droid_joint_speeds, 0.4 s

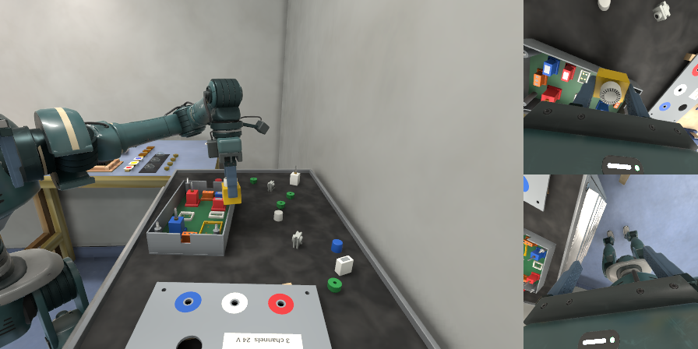R joints 127 7 -81 97 -52 97 -84, 284 51 1300, 0 0 -100, 0 -100 0, 110. L joints 65 97 -42 112 -79 103 -105, 330 463 1195, 12 -2 -99, 83 -54 11, 50. Torso joints 496. Base. Camera 778 105 1457, -65 66 -37, 70 71 3

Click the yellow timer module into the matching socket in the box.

[0.00, 0.00, 0.00, 0.00, 0.00, 0.00, 0.00, 0.00, -0.12, -0.14, -0.05, 0.29, -0.04, 0.09, 0.00, 0.65, 0.000, 0.000, 0.000, 0.000]
